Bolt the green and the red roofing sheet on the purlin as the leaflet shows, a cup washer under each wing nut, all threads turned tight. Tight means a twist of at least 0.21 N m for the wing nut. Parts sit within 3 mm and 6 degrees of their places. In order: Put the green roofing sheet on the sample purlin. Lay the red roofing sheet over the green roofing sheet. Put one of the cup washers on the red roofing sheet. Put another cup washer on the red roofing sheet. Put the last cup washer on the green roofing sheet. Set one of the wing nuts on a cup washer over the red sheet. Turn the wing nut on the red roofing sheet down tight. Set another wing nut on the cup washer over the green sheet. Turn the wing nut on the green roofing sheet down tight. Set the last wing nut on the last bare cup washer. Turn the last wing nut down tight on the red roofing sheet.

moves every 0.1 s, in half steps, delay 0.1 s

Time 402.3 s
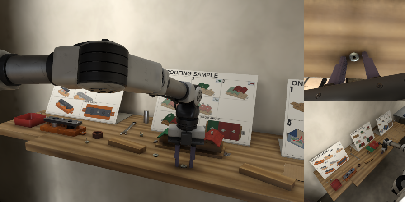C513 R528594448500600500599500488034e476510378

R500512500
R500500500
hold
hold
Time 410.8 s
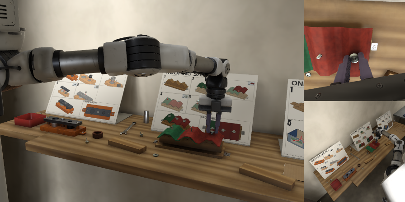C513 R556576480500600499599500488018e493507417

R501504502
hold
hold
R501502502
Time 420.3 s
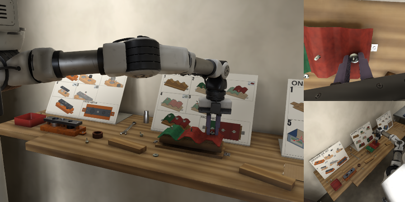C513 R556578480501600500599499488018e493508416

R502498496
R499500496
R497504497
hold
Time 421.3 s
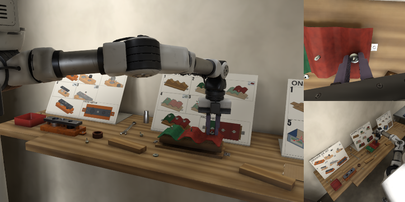C513 R556578480502600500599498488018e493507415

R500506497
R499506496
R499506496500500500500
R498506494
R495506491
hold
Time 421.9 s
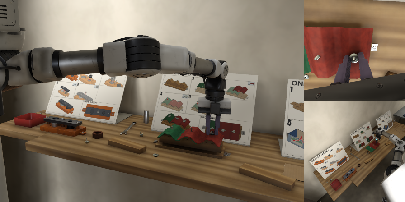C513 R556578480502600501599498488018e493507414

R500500500500500500500
hold
hold
hold
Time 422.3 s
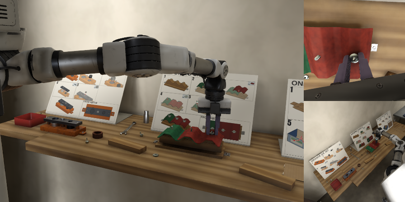C513 R556578480502600501599498488018e493507414

hold
R500500500500500500516
hold
hold
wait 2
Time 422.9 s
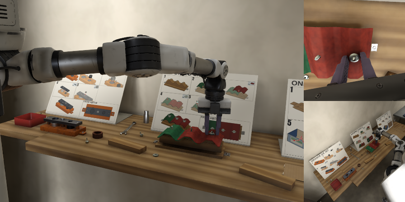C513 R556578480502600501599498488034e493507414

hold
R500498500
R499476498
R496450498
R475438493500492500500
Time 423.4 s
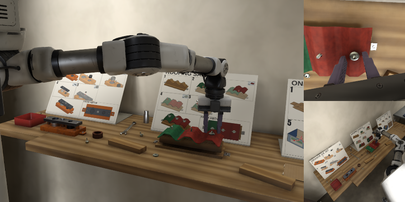C513 R555571480503600501599498488034e492504414

R446442486498484501500
R419460480498478501500
R402478476500478503500
R394492475500478503500
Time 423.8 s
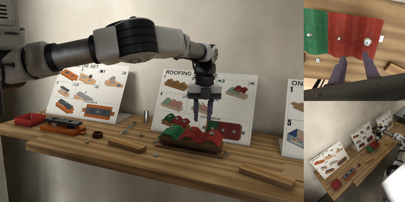C513 R540564476502600501600498502034e489495401

R394498475500480503500
R394504475500480503500
R394508475500480503500
R401526477500478503500
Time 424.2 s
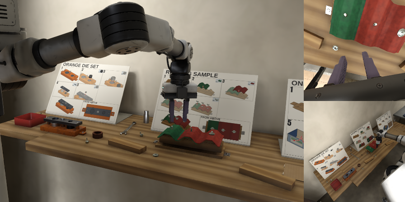C513 R518564471502600501599498517034e483491388

R414550480500474503500
R442576485498476504500
R471590494500478503500
R489584499500482503500
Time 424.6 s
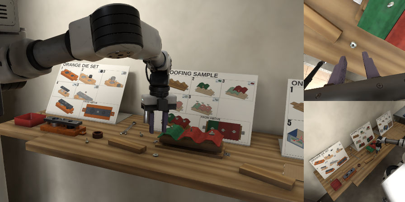C513 R505581468500600500594500535034e483496383

R496568501498486501500
R500538500
R500514500500498500500
hold
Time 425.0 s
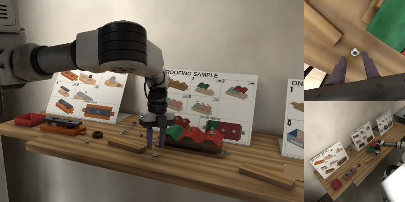C513 R505588468500600499592500539034e485501385

hold
hold
R500504500
R502508499
R502510499
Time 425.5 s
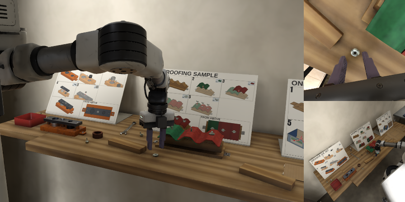C513 R505589468500600500592500539034e485501385

R502510499
R500510500
R501510502
R503512500
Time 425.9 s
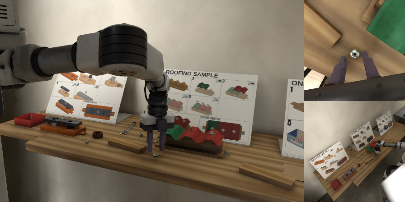C513 R506591468500600500592500539034e485502385

R502512499
R500510500
R500510500
R500510500
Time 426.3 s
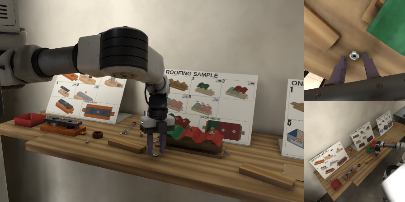C513 R506593468500600500592500539034e485504385

R500510500
R500510500
R500512500
R500512500
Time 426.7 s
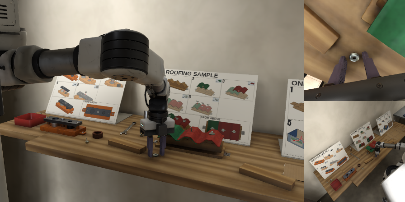C513 R506595468500600500592500539034e486505385

R500500500
hold
hold
hold
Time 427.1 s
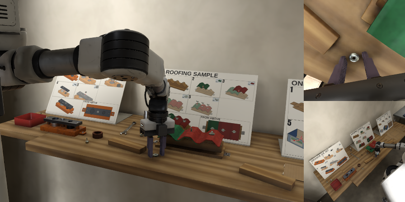C513 R506595468500600500592500539034e486505385

hold
hold
R498500501500500500466
hold
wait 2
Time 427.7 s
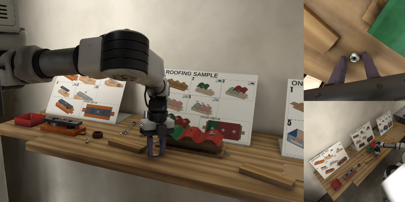C513 R506595468500600500592500539022e486505385

hold
hold
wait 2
R500474500
R502444499
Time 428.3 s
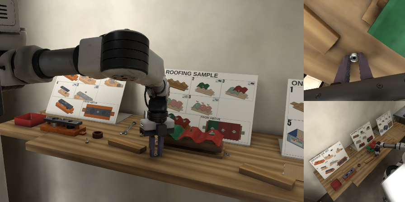C513 R506593468500600500592500539018e485504385

R502418499
R503406500
R510402505
R523408512
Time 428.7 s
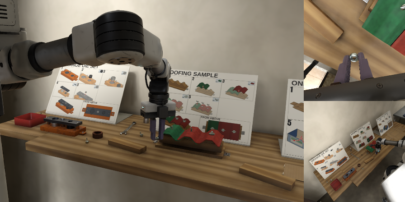C513 R507574468500600500592500539018e482494384

R549432526
R572458541
R586482547
R590496549
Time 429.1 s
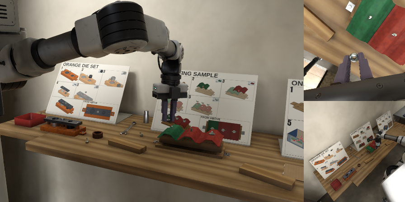C513 R520563476499600500592501539018e485492393

R589506547
R582512546
R563524533
R542530521
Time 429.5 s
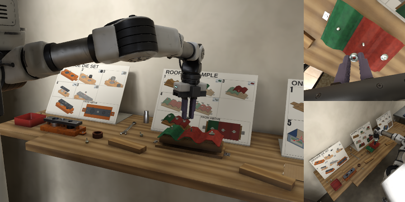C513 R537567485499600499592501539018e490498407

R522520510
hold
R500502500
hold
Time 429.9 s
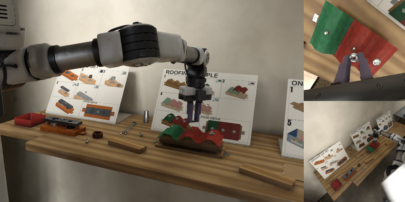C513 R539568486500600500592500539018e491500410

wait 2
R500502500
R498506501
R498510501
R500512503
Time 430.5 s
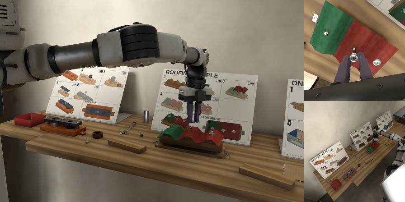C513 R539569486500600500592501539018e491500410

R500512503
R500510503
R500510503
R500510503
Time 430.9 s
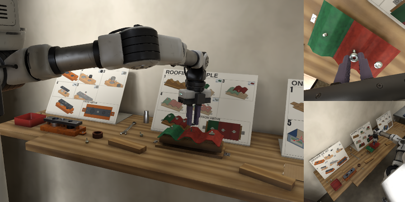C513 R539571486500600500592501539018e491502410

R500512503
R498512501
R498510501
R500510500
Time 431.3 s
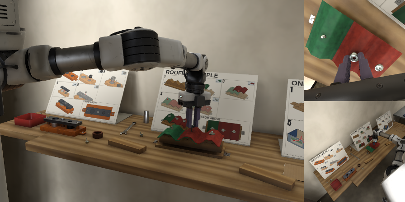C513 R539574487500600500592500539018e492503410

R500512500
R500512500
R500512500
R500510500
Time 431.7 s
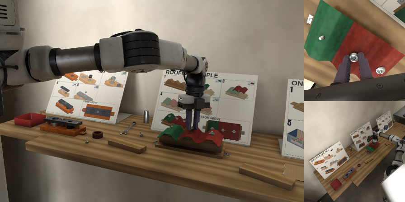C513 R539577487500600500592501539018e492504411

R500510500
R500510500
R500510500
hold
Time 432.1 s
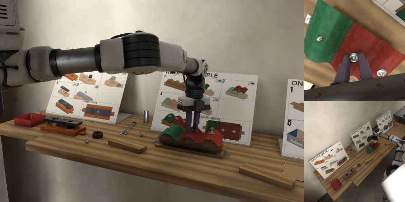C513 R539578487500600500592500539018e492505411

R500502500
R500502500500500500500
hold
hold
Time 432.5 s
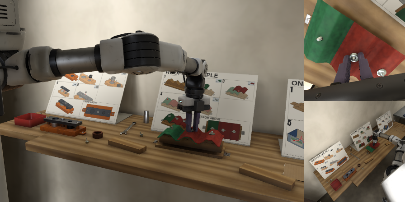C513 R539578487500600500592500539018e492505410

hold
hold
R500502500500500500516
hold
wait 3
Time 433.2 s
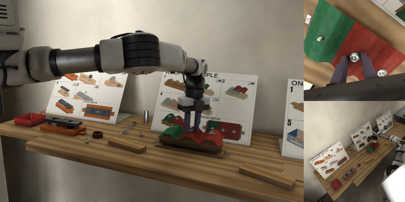C513 R539578487500600500592500539034e492505410

hold
R500496500
R500472500
R494446502
R472438514500494500500
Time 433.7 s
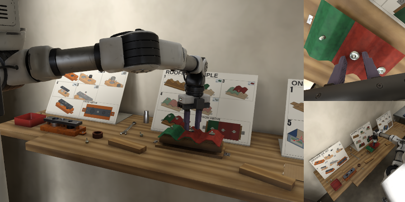C513 R538570487500600500592500539034e491502410

R444448527500490500500
R422468538500488500500
R408486543500488500500
R403496547498488501500
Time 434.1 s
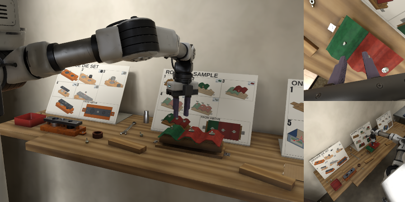C513 R523565494500600500589499546034e490496410

R403498547498488501500
R403498547500488500500
R403498547501490502500
R402496548501490502500
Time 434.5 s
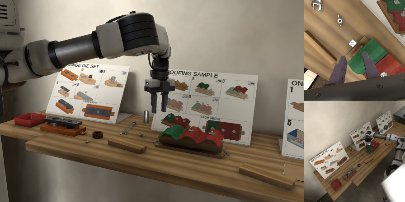C513 R503564505500600500584500554034e490493416

R403498547500488500500
R403498547500488500500
R403498547498490501500
R403498547500490503500
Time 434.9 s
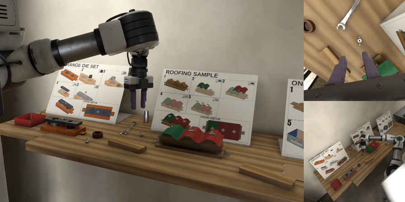C513 R482564515501600500580500560034e489491425

R403498547501488502500
R403498547500488500500
R403498547500488500500
R403498547500490500500
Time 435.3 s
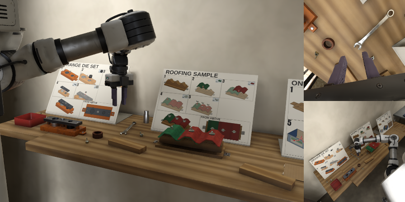C513 R461563525500600500574500567034e487490439

R405498546500490500500
R405500546500488500500
R404502548501488502500
R404502548501490502500
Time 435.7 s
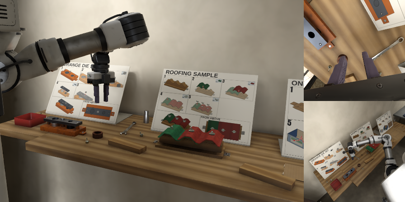C513 R441563535500600500568500573034e481490455

R403502547500490500500
R403502547500488500500
R403502547500488500500
R404502548501490502500
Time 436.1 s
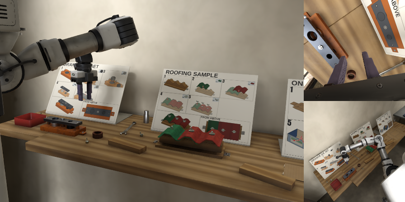C513 R417564546500600499562500579034e472492472

R404502548501490502500
R404502548502488499500
R403502547502488499500
R403502547500488500500
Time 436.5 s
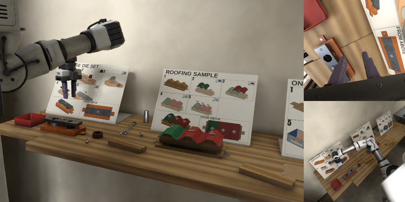C513 R399564555500600500556500583034e458494487

R403504547501488502500
R403504547501488502500
R406510547502488499500
R410528546502488499500
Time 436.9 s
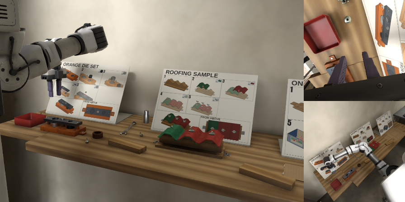C513 R379565565500600499548500588034e440498499

R421548540501486502500
R450572525501486502500
R478588511501488502500
R495584504503492500500
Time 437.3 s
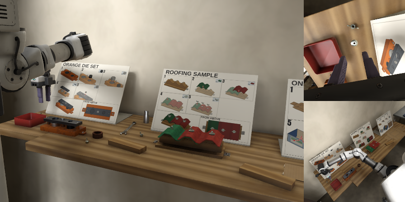C513 R367581571500600499539501592034e429507505

R498564501501494502500
R500534500
hold
R500500500502500499500
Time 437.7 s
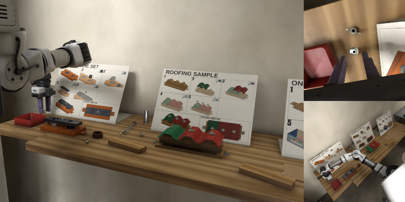C513 R367588571499600500537500593034e428512506

R500500500
hold
hold
R500504500
R498510501
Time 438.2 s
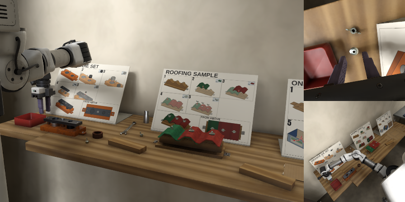C513 R367588571500600500537500593034e428512506

R497512503
R496512501
R497510500
R498510501
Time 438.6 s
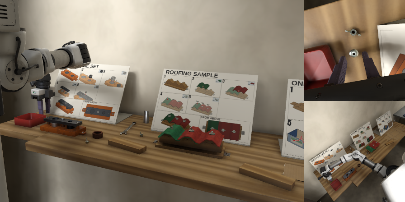C513 R366590571500600500537500593034e427513506

R498510501
R500512500
R500512500
R500512500
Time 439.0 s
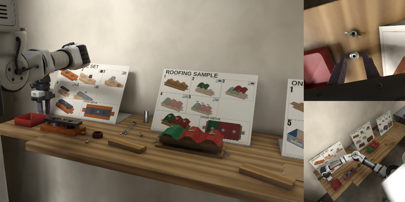C513 R366593571500600500537500593034e427515507

R500512500
R500512500
R500512500
R500500500
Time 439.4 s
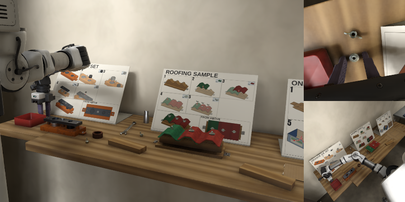C513 R366595572500600500537500593034e427516507

hold
hold
hold
hold
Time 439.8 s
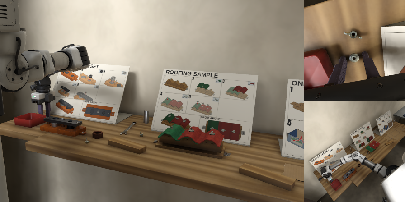C513 R366595571500600500537500593034e427516507

hold
R500500500500500500466
hold
hold
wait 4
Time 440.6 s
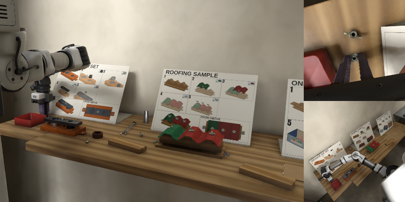C513 R366595571500600500537500593019e427516507

hold
R500474500
R500442500
R500412500500504500500
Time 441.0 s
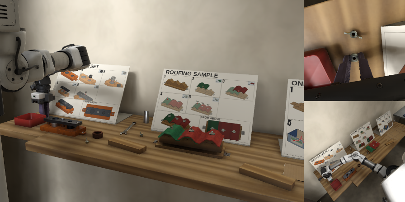C513 R366591572500600501537499593019e427513506

R503400497498510501500
R521402490497512500500
R544414478499512498500
R571440465500514500500
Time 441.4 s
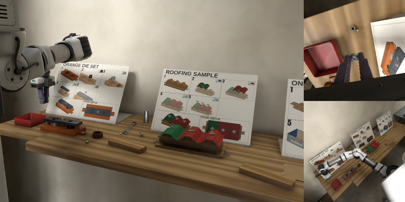C513 R369571570500600500543500590019e433502503

R588466455500514500500
R597486450498512501500
R599496449497512500500
R600498450497512500500
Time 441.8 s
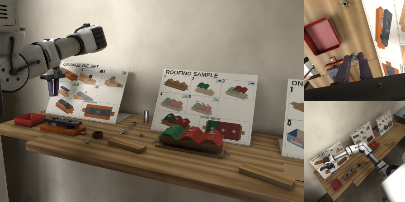C513 R390564559500600500553500585019e451496492

R598498452500510500500
R599498449500510500500
R599498449499512498500
R599498449497512500500
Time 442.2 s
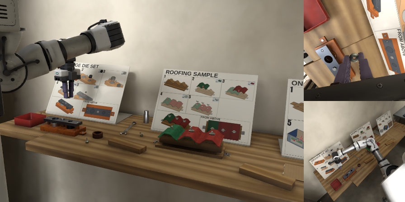C513 R409564550500600501558499581019e467493478

R597498450498512501500
R597498450500510500500
R598498452500510500500
R600498450499512498500
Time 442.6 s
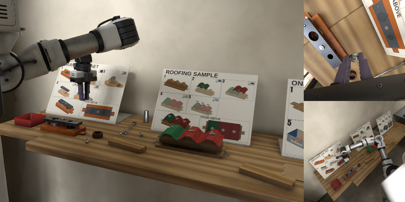C513 R432563538500600501566500575019e479492461

R599500449497512500500
R597500450500510500500
R597502450500510500500
R597502450500512500500
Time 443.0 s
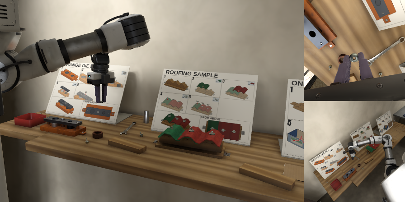C513 R451563529500600501571500571019e486491443

R598502452500512500500
R598502452500510500500
R600502450499510498500
R600504450499512498500
